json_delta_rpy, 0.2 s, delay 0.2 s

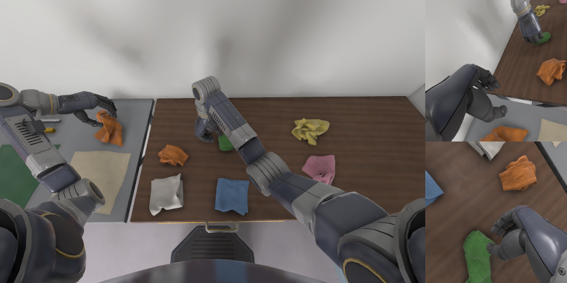R 502 -9 880, 10 -57 -82, -16 80 -58, 22, tips 15 28 125, 21 65 126, 4 66 125, -12 66 121, -28 68 109. L 495 372 1002, 15 -19 -97, -61 75 -25, 40, tips 15 -19 125, 21 -74 126, 4 -75 125, -12 -75 122, -28 -77 109. Base. Head 0 57. Camera 104 2 1471, 54 0 -84, 0 -100 0

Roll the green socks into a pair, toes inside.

{"right": {"position": {"x": 2.5, "y": -7.3, "z": 7.0}, "rotation": {"roll": 5.9, "pitch": 2.0, "yaw": 2.3}}}
